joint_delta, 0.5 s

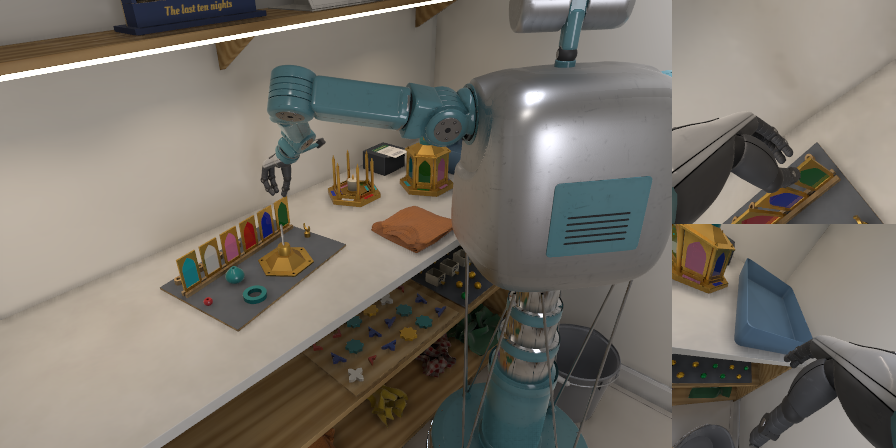R joints 10 25 -5 139 18 -102 23, 399 -253 142, 0 0 -100, 100 0 0, 96, tips 15 -12 123, 21 106 124, 4 106 125. L joints 19 106 -48 108 47 -42 91, 372 610 143, 2 2 -100, -66 -75 -3, 17, tips 15 -31 124, 21 -63 125, 4 -63 125. Torso joints 348. Base. Camera -878 512 733, 87 -4 -50, -8 -100 -6

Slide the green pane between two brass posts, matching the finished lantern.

L493465487483456499515501t500501500i500499501m500500500 B500500500
